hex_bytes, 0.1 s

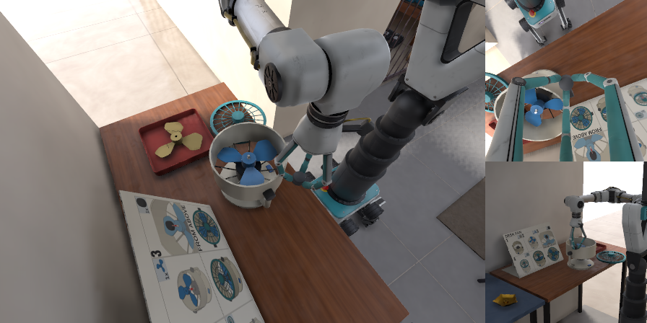R 128 466 251, 0 100 -1, -47 -1 -89, 25, tips 0 -18 198, 16 10 199, -17 10 199. Camera 1414, -1 84 54, 100 2 0

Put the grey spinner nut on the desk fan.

70A7D27B07FE8037D1F13800800800800800800800800800
